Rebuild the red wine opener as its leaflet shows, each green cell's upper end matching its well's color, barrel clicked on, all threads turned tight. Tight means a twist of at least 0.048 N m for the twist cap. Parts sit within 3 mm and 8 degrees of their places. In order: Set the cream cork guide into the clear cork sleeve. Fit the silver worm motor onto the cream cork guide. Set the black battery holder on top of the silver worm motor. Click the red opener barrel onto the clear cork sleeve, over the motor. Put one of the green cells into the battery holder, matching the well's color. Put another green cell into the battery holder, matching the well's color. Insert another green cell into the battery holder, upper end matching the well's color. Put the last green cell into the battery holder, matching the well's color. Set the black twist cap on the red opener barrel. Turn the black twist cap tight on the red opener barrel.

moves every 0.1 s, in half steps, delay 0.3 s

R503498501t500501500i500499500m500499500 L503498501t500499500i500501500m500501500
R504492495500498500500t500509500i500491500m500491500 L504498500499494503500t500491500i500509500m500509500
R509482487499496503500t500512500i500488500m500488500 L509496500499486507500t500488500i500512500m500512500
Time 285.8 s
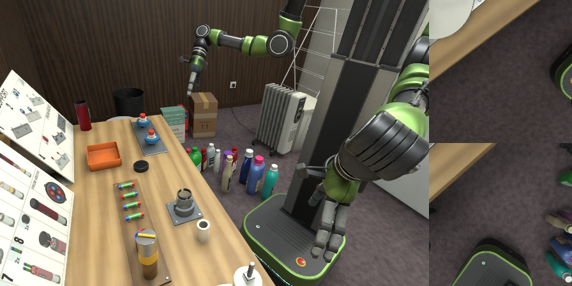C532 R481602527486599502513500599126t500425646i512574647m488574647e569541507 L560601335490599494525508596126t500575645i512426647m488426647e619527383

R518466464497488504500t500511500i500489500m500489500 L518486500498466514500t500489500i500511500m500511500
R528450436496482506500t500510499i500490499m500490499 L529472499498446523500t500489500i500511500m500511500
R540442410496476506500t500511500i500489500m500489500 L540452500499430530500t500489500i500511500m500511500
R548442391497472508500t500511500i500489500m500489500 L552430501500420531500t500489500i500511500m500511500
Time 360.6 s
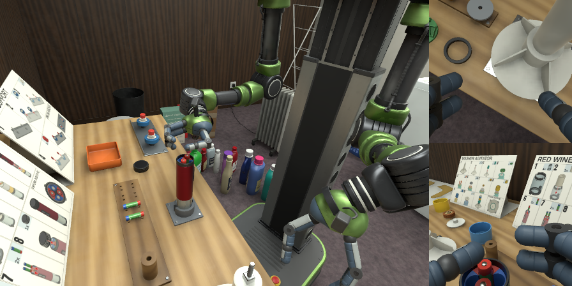C532 R481590380463516408407498537025t500478629i512520631m488520631e556578487 L549605311467585459422500562069t500544646i512457647m488457647e618579398

R419568494552532449500
R425574493552534449500
R432582494553532450500
R436586494553532450500
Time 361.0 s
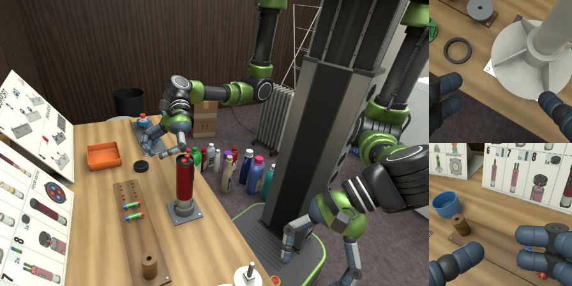C532 R465599379458554427417510555025t500478629i512520631m488520631e546579480 L549605311467585459422500562069t500544646i512457647m488457647e618579398

R444592495553532450500
R450596494553532450500
R461600493553532450500
R470598493550530452500
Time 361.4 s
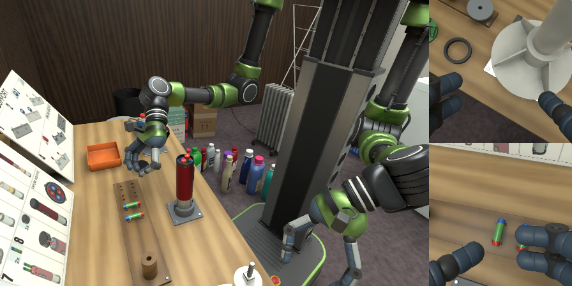C532 R453614379468584456433513573025t500478629i512520631m488520631e530578469 L549605311467585459422500562069t500544646i512457647m488457647e618579398

R480582497541526461500
R490560498530520471500
R498534501519512484500
hold
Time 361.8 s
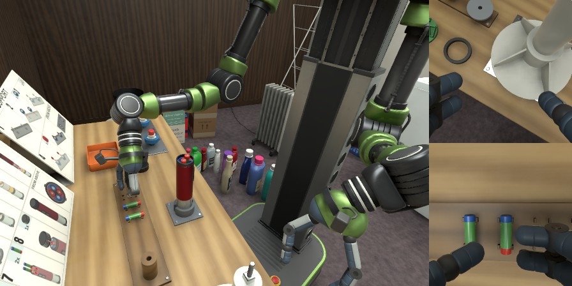C532 R446632378490599488451505587025t500478629i512520631m488520631e513572455 L549605311467585459422500562069t500544646i512457647m488457647e618579398

hold
hold
hold
R501506502t500503500i500498500m500498500
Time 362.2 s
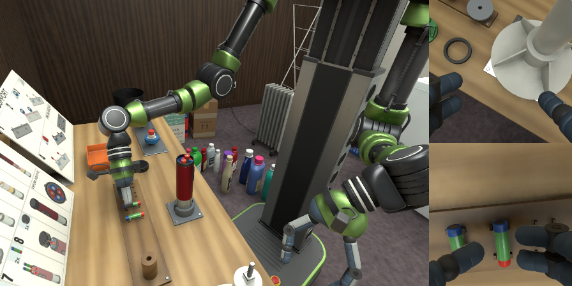C532 R445638378500600500457500590025t500478629i512520631m488520631e504566447 L549605311467585459422500562069t500544646i512457647m488457647e618579398

R504516503500498500500t500502499i500498499m500498499
R504530503t500502500i500498500m500498500
R504538503t500502499i500498499m500498499
R504536503500498500500t500499501i500500501m500500501
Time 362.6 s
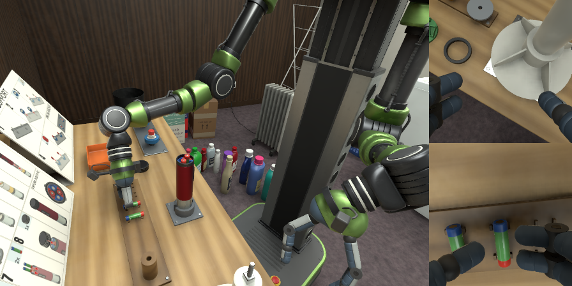C532 R445639378499600500457500590024t500479629i512520631m488520631e504566447 L549605311467585459422500562069t500544646i512457647m488457647e618579398

R502524504t500502499i500498499m500498499
R501512502t500502501i500497500m500497500
Rt500504501i500495500m500495500
R502504504i500500501
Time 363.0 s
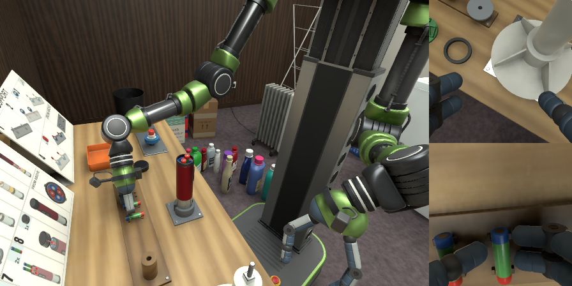C532 R446645378500600500456500590020t500481629i512518631m488518630e503565446 L549605311467585459422500562069t500544646i512457647m488457647e618579398

Rt500504501i500501500m500495500
Rt500504501m500495500
Rt500501500i500497499m500499499
R502506504500500500500t500502498i500494498m500497498
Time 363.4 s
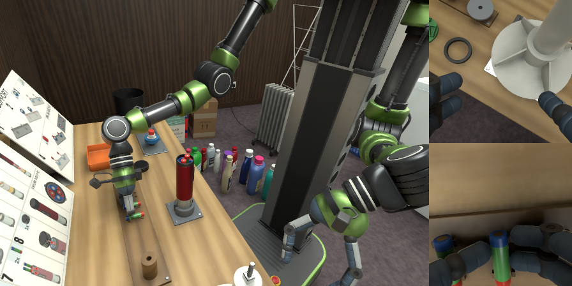C532 R446645378500600500456500590014t500484629i512517631m488514631e503564446 L549605311467585459422500562069t500544646i512457647m488457647e618579398

Rt500505496i500492497m500495496
R502504504t500506497m500494497
hold
hold
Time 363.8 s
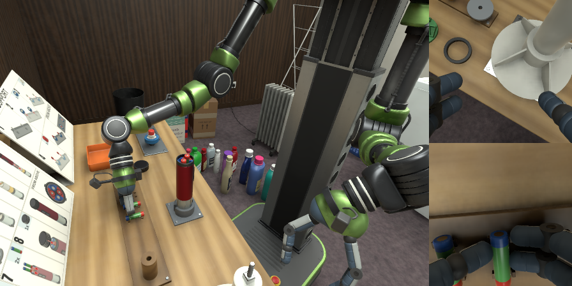C532 R446646378500600500456500590012t500486628i512516630m488513630e503564446 L549605311467585459422500562069t500544646i512457647m488457647e618579398

R504500503
R504498503
R504496503
R504492503
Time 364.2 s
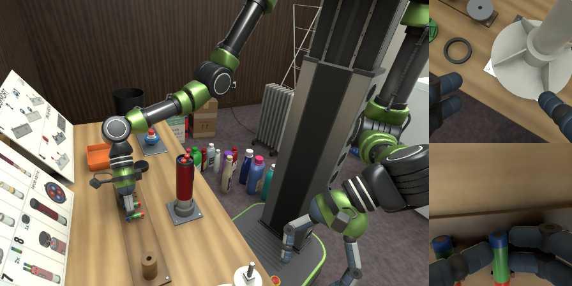C532 R446646378499600499456500590010t500487627i512515630m488512630e503565446 L549605311467585459422500562069t500544646i512457647m488457647e618579398

R504486503
R503478501498498501500
R503468501494496505500
R505446502484490513500t500506497i500495498m500494498
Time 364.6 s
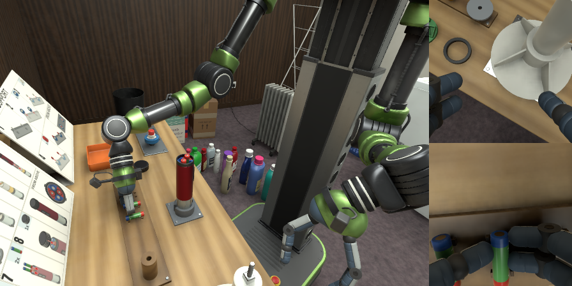C532 R446645378500600500456500590010t500486628i512515630m488512630e503565446 L549605311467585459422500562069t500544646i512457647m488457647e618579398

R509426504475486522500
R517406507464480530500
R524398508457474535500
R533396508455472539500
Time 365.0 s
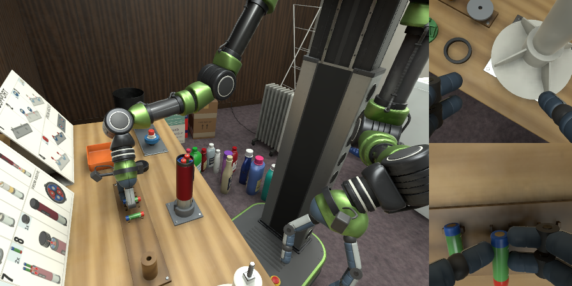C532 R446639378496600494453503588009t500487628i512514630m488512630e506567449 L549605311467585459422500562069t500544646i512457647m488457647e618579398

R537398506453472540500
R545400504451472541500
R549404504451472541500
R555408503451470541500
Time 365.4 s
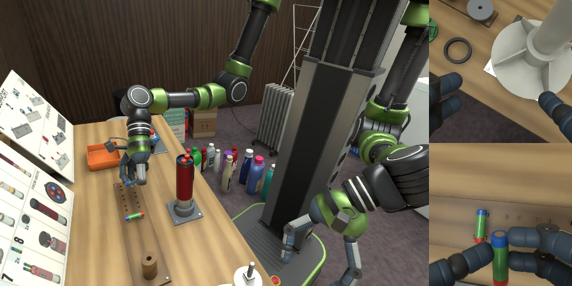C532 R450622379478592469439512578009t500487628i512514630m488512630e519575460 L549605311467585459422500562069t500544646i512457647m488457647e618579398

R560410503453470540500
R566414502451470541500
R569418503451472541500
R575424502451472541500m500494496
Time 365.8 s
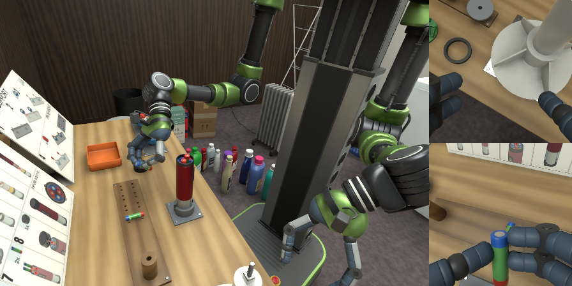C532 R458605378466573440423516562009t500487628i512514630m488512630e532579470 L549605311467585459422500562069t500544646i512457647m488457647e618579398

R578430503453472540500
R584440502453472540500
R588454500452472538500
R580480499456474536500
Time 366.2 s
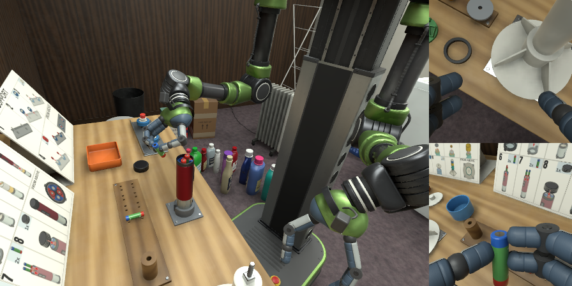C532 R470590378464544417411511544009t500486628i512514630m488511630e544579479 L549605311467585459422500562069t500544646i512457647m488457647e618579398

R569504499460476532500
R547520499472482523500
R527524500482488514500
R510516502492494506500
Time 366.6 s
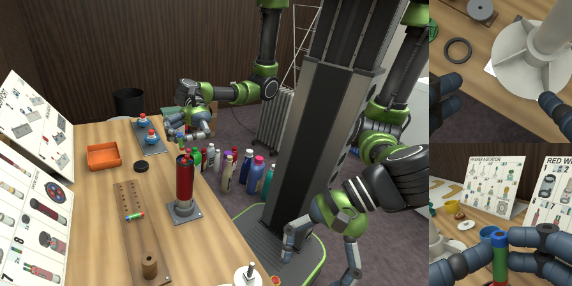C532 R484583378472512405404499528009t500486628i512514630m488511630e553579485 L549605311467585459422500562069t500544646i512457647m488457647e618579398

R504508503
hold
hold
hold
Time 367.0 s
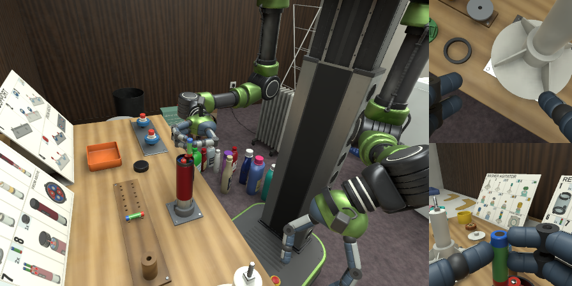C532 R489586377478500402403494522009t500486628i512514630m488511630e554578486 L549605311467585459422500562069t500544646i512457647m488457647e618579398

R500502500501500502500
R502504499
R502508499
R502510499501500502500
R501512502
R501510502
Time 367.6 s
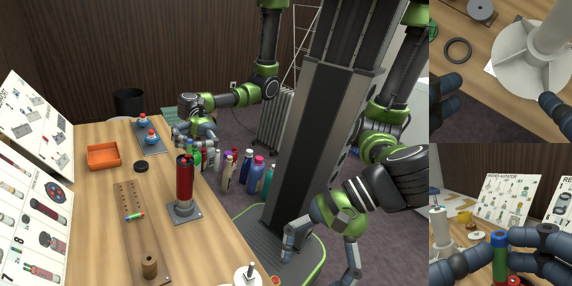C532 R489587377478500402403493522009t500486628i512514630m488511630e554578486 L549605311467585459422500562069t500544646i512457647m488457647e618579398

R501510502
R501510502
R501512502
R501512502
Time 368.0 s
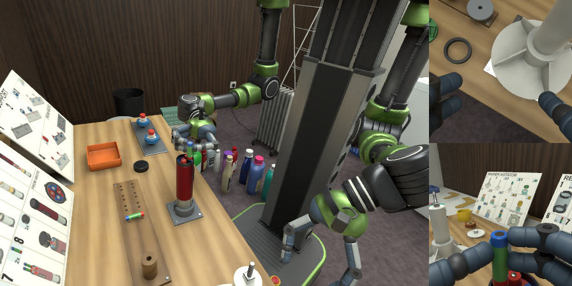C532 R489588377478500402403493522009t500486628i512514630m488511630e554578486 L549605311467585459422500562069t500544646i512457647m488457647e618579398

R501512502
R501510502
R501508502
R501506502
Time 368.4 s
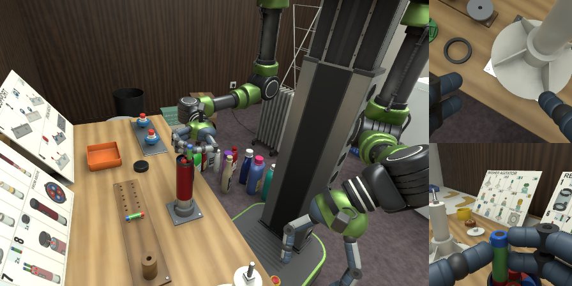C532 R489591377478500402403493522009t500486628i512514630m488511630e553579485 L549605311467585459422500562069t500544646i512457647m488457647e618579398

hold
Rt500505498i500497500m500495498
Rt500502499i500499500m500498499
Rt500499500i500501500m500501500
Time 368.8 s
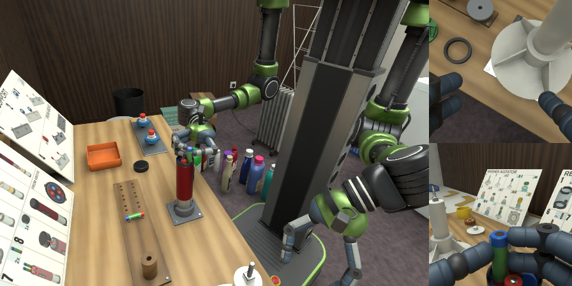C532 R489593377478500402403493522009t500486628i512514630m488511630e553579485 L549605311467585459422500562069t500544646i512457647m488457647e618579398

Rt500498500i500502499m500502500
Rt500497500i500503500m500503500
Rt500497500i500503500m500503500
Rm500504500
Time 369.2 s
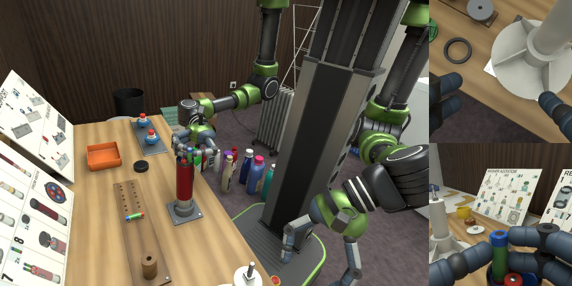C532 R489593377478500402403493522010t500486628i512514631m488512630e553579485 L549605311467585459422500562069t500544646i512457647m488457647e618579398

hold
Rt500499500i500501500m500503500
Rt500499501
Rt500499501
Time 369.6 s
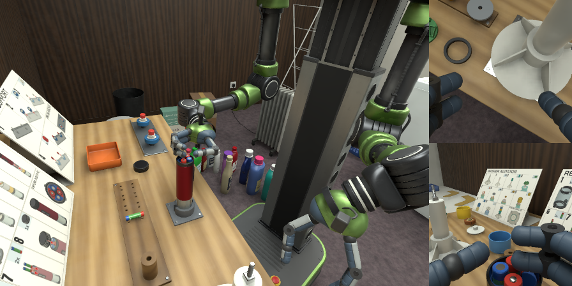C532 R489593377478500402403493522018t500482629i512517630m488517630e553579485 L549605311467585459422500562069t500544646i512457647m488457647e618579398

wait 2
R498490501504502498500
R490480498508506494500t500498500i500502500m500502500
R470474493522514482500
R448480486535522471500t500498500i500502500
R428502483545528461500
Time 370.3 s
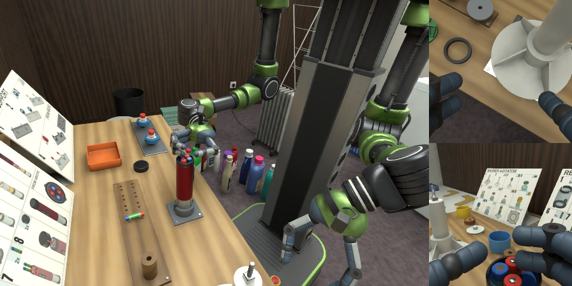C532 R489592377478501402403493522020t500481629i512518631m488518630e553579485 L549605311467585459422500562069t500544646i512457647m488457647e618579398

R416526480552534456500
R413548479554536452500
R418562479556536451500
R425572480556536451500
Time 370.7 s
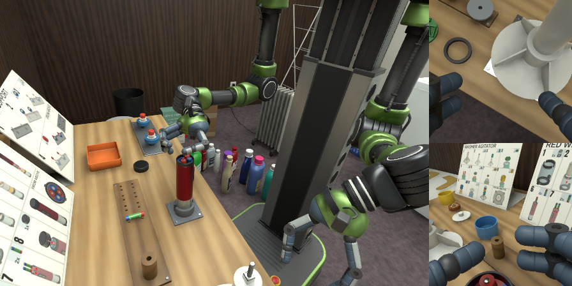C532 R479591375468526409406504534024t500479630i512520631m488520630e551579484 L549605311467585459422500562069t500544646i512457647m488457647e618579398

R430578482556536451500
R437582483556536451500
R443588484556536451500
R450594485557536453500
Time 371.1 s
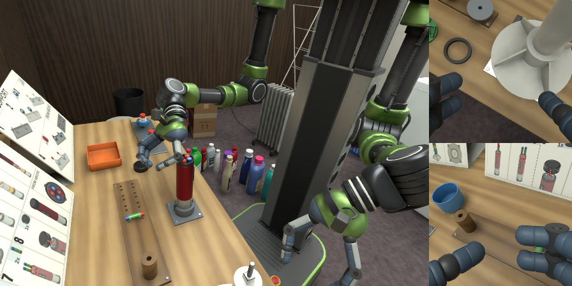C532 R465603371464562431418514556024t500479630i512520631m488520630e539579475 L549605311467585459422500562069t500544646i512457647m488457647e618579398

R457598486557534453500
R465600489557534453500
R473596491553534455500
R484580495542528463500
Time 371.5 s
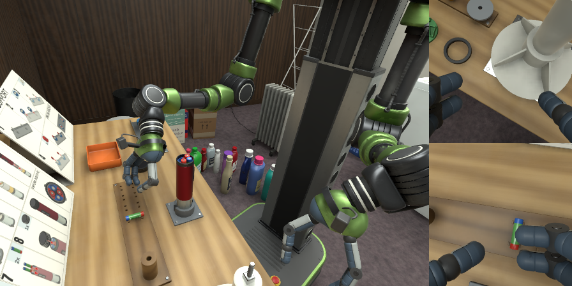C532 R455620369475590463436513576025t500479630i512520631m488520630e524576462 L549605311467585459422500562069t500544646i512457647m488457647e618579398

R493558499531520473500
R499532503517510485500
hold
hold
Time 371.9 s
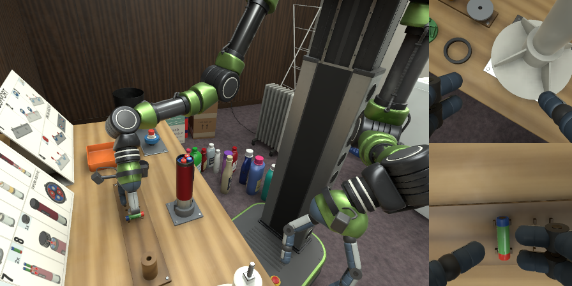C532 R451636368495600495454503589025t500479630i512520631m488520630e509567446 L549605311467585459422500562069t500544646i512457647m488457647e618579398

hold
hold
R502506499
R503516501t500503499i500498500m500498500
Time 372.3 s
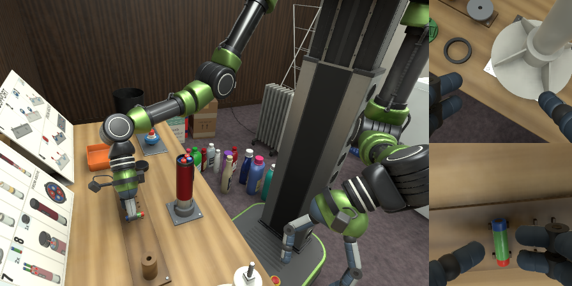C532 R451639368500600500457500590025t500479630i512520631m488520630e504564442 L549605311467585459422500562069t500544646i512457647m488457647e618579398

R503528501t500502500
R502536504t500503498i500498499
R501532502t500500501i500499500m500500501
R501524502t500502499i500498499m500498499
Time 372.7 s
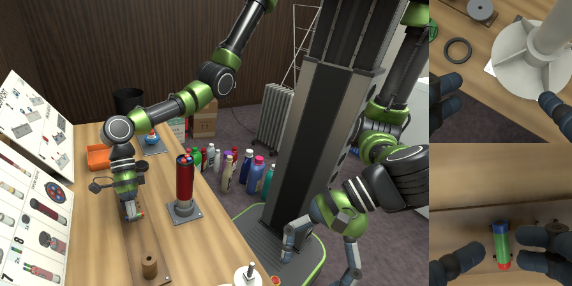C532 R451640368500600500456500590023t500480629i512520631m488520630e504563442 L549605311467585459422500562069t500544646i512457647m488457647e618579398

Rt500502501i500497500m500497500
Rt500504501i500496500m500495500
R502504504i500496501
Rt500504501i500501500m500495500
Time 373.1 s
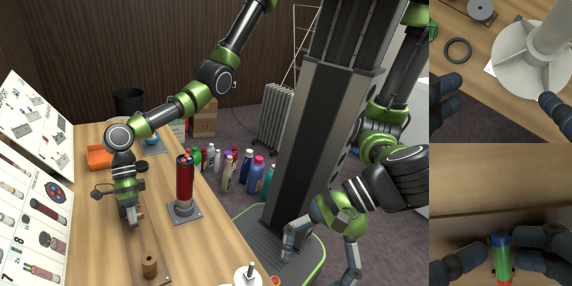C532 R451645368500600500457500590019t500482628i512518630m488518630e503562440 L549605311467585459422500562069t500544646i512457647m488457647e618579398

Rt500499501m500495500
Rt500500501i500498499m500499500
Rt500503498i500495498m500498498
Rm500498498
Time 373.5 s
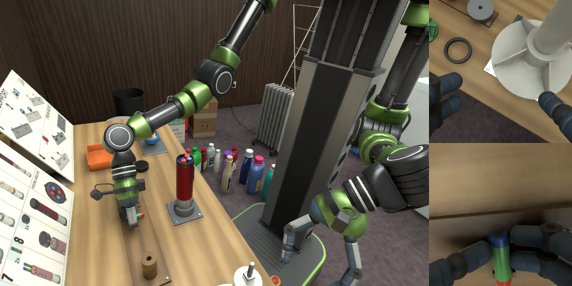C532 R451645367500600499456500590013t500485629i512517631m488514631e503562440 L549605311467585459422500562069t500544646i512457647m488457647e618579398

R502504504i500496499
R502500504t500502500i500497500
R502498504
R502494504
